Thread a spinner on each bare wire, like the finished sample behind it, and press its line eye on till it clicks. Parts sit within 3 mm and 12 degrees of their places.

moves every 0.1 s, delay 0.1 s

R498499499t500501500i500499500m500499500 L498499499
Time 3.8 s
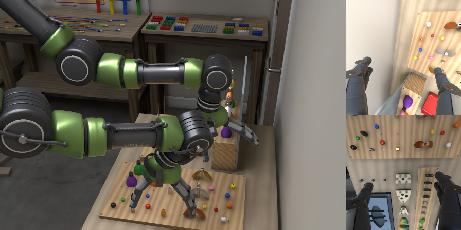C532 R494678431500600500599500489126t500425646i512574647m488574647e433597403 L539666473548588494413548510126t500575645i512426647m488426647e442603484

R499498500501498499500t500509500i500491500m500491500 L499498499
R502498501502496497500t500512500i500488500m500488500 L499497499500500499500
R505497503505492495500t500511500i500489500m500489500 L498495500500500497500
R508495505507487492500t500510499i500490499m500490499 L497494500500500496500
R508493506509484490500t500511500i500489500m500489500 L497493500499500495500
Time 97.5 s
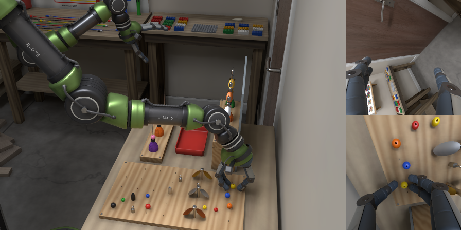C532 R545703476500600500405500532021t500480645i512519646m488519646e445626474 L482650627576556533448583478126t500575645i512426647m488426647e374636580

Rt500503500i500496500m500496500
Rt500504500
Ri500495500m500496500
Rt500504500i500495500m500495500
Rt500504500i500495500
Rt500504500i500495500m500495500
Rt500499500i500495500m500500501
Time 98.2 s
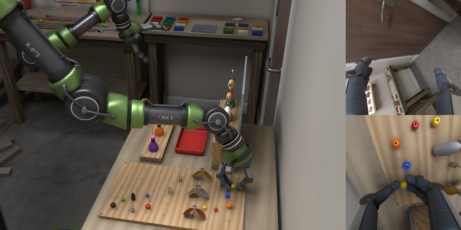C532 R545703476500600500405500532011t500485645i512512647m488513647e445626474 L482650627576556533448583478126t500575645i512426647m488426647e374636580

Ri500495500m500501500
R499500500i500495500
Rt500502500i500499500m500497499
hold
hold
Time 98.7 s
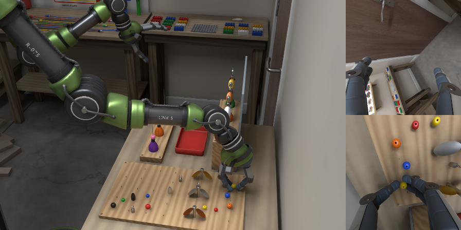C532 R545703476500600500405500532008t500485645i512506647m488513647e445626474 L482650627576556533448583478126t500575645i512426647m488426647e374636580

Rt500502499m500497499
R498497500
R498495500t500502499
R499490500m500497499
R498484501
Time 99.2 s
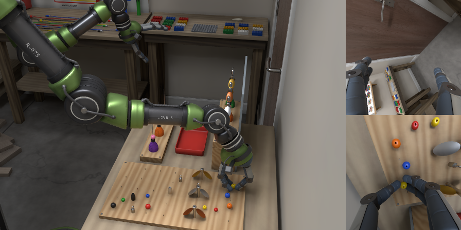C532 R545702476500600500405500532007t500486645i512507647m488512647e445626474 L482650627576556533448583478126t500575645i512426647m488426647e374636580

R492471506
R484460512
R473453520
R464454525
R458458530500498501500
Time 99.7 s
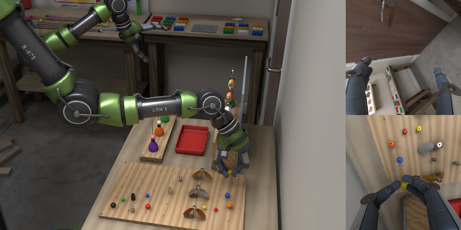C532 R541689480500600500405500532007t500486645i512507647m488512647e438630474 L482650627576556533448583478126t500575645i512426647m488426647e374636580

R455462532500497502500
R454466535500496503500
R452469536501496503500
R451473537
R450475537501497502500
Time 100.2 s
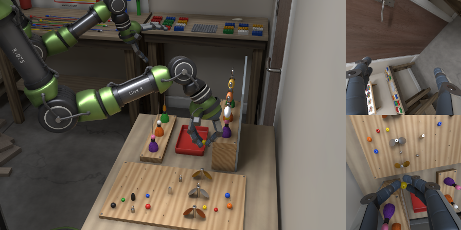C532 R521672494498600500404498528007t500486645i512507647m488512647e423635477 L482650627576556533448583478126t500575645i512426647m488426647e374636580

R449477537500496502500
R448479538500496503500
R448483538
R450486537501498502500
R456491532
